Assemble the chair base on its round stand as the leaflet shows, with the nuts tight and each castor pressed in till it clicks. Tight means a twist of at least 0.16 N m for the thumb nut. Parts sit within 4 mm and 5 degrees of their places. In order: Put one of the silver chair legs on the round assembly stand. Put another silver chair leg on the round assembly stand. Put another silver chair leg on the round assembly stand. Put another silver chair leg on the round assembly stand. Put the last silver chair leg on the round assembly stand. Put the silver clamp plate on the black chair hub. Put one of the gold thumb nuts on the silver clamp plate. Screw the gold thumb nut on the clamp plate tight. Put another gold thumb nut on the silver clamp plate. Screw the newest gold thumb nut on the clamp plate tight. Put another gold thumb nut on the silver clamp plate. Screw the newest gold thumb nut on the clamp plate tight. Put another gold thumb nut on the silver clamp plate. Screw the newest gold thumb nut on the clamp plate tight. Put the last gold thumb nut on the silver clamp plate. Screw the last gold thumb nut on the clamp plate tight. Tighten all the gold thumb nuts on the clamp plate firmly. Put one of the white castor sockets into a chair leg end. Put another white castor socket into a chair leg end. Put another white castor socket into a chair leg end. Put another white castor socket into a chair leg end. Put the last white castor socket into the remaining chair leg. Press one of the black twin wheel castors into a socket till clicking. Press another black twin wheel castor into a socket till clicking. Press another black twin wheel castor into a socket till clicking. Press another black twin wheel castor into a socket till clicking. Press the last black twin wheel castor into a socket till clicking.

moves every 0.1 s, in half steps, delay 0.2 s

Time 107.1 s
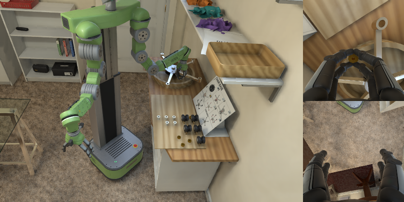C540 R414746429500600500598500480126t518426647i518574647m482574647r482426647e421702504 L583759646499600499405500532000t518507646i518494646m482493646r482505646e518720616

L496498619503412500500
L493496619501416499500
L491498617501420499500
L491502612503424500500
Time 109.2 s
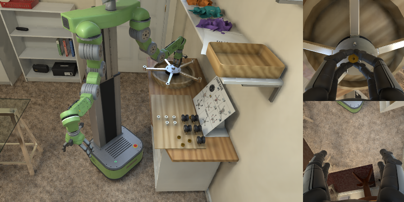C540 R414746430500600500598500480126t518426647i518574647m482574647r482426647e421702504 L582764695500600500443500418000t518507646i518494646m482493646r482505646e528710640

L517506480500462500500
L514510483500466500500
L510514487500474500500
L504516493500486500500
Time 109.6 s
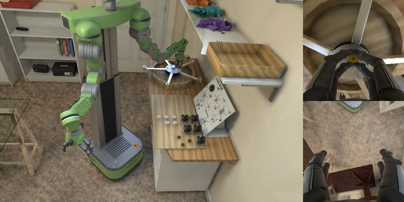C540 R414746430500600500598500480126t518426647i518574647m482574647r482426647e421702504 L586767691500600500470500404000t518507646i518494646m482493646r482505646e530710638

L500514497
L499508499
L497502500
hold
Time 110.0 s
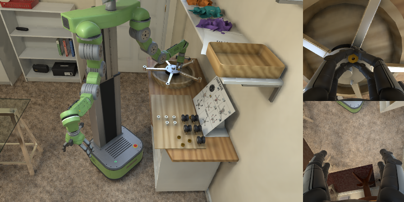C540 R414746430500600500598500480126t518426647i518574647m482574647r482426647e421702504 L587770690499600500474500403000t518506646i518494646m482493646r482505646e530710638

Li500504498m500505498r500494498
hold
Li500505498r500494497
L499500499t500495498i500507497m500508497r500492496
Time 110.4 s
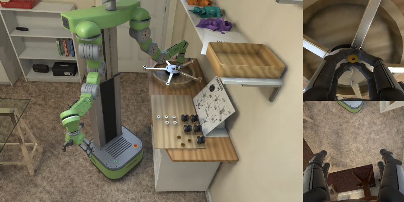C540 R414746430500600500598500480126t518426647i518574647m482574647r482426647e421702504 L586770690500600500474500403000t518506646i518493646m482493646r482505647e530710638

L499504499500504500500t500493497i500511495m500512495r500488494
L499506499500508500500t500492497i500512495r500488494
L499504499i500512494m500513494r500487493
L497502497499508499500t500492496i500512494
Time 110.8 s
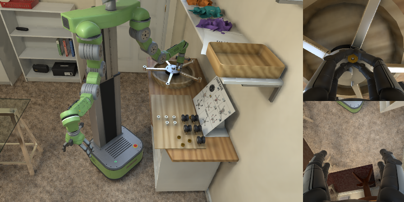C540 R414746430500600500598500480126t518426647i518574647m482574647r482426647e421702504 L587771690499600500471500404000t519505646i518494646m482493646r482505646e530710638

L496502499499546499500t500495498i500509496m500512495r500488495
L497502500500586500500t500494497i500511495m500513494r500487494
L499500499500604500500
L497500497500610500500r500489495
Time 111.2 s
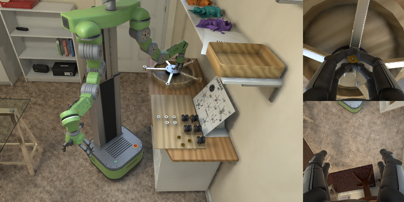C540 R414746430500600500598500480126t518426647i518574647m482574647r482426647e421702504 L586771690500600500441500419000t519503645i518496645m482496645r482502645e530710638

L497500497500610500500
L500500497500610500500m500511495
L499500496500610500500
L499500496500610500500
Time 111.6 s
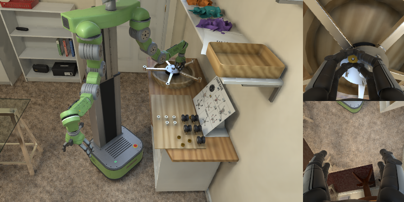C540 R414746430500600500598500480126t518426647i518574647m482574647r482426647e421702504 L586771691500600500401500488000t519503645i518496645m482496645r482502646e530710638

L499500496499610501500
L497500497499610501500
L497500497500610500500
L496500496500608500500
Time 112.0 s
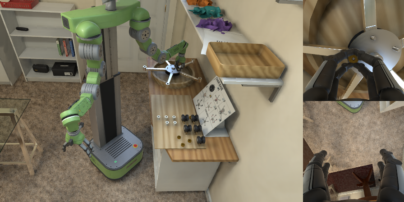C540 R414746430500600500598500480126t518426647i518574647m482574647r482426647e421702504 L587771691500600500424500565000t519504645i518497645m482497645r482503646e530709638

L496500496500608500500r500487493
L497500497500610500500
L497500497500610500500
L497500497500608500500
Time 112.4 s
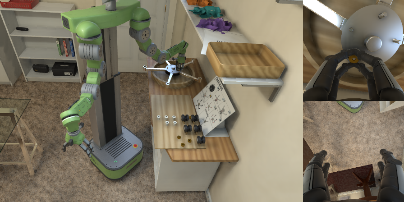C540 R414746430500600500598500480126t518426647i518574647m482574647r482426647e421702504 L587771690500600500507500600000t519504646i518497645m482497645r482504646e530709638

L497500497500608500500
L499500499499608501500
L499500499499610501500
L499498499499610499500t499493497
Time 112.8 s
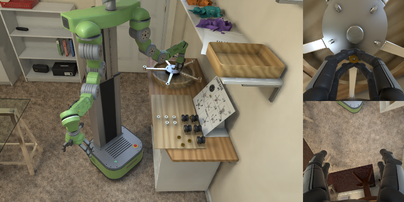C540 R414746430500600500598500480126t518426647i518574647m482574647r482426647e421702504 L586771690500600500570500571000t519504645i518497645m482497645r482505647e530709638

L499498499499608499500
L500500497500608500500e499504499
L499500496501610499500
L499498496500608500500
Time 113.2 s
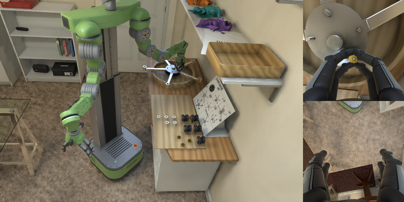C540 R414746430500600500598500480126t518426647i518574647m482574647r482426647e421702504 L586771691500600500600500497000t519503645i518496645m482497645r482505647e530708638

L499498496500608500500
L499498496499610499500
L497498497499610499500
L497498497500600500500
